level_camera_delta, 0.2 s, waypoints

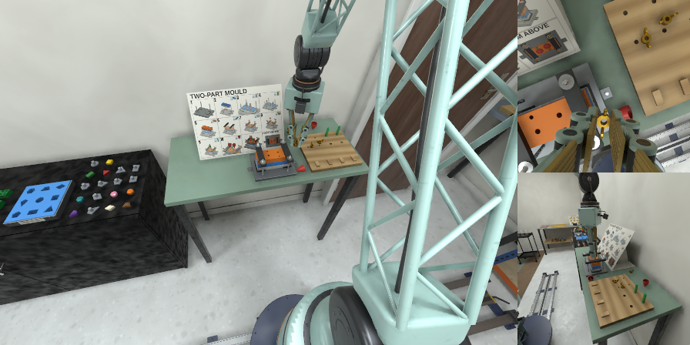R 157 570 653, 2 100 1, 95 -1 -32, 17. Camera 726, 0 76 64, 100 0 0

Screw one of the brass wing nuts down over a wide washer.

R451500476499500501492
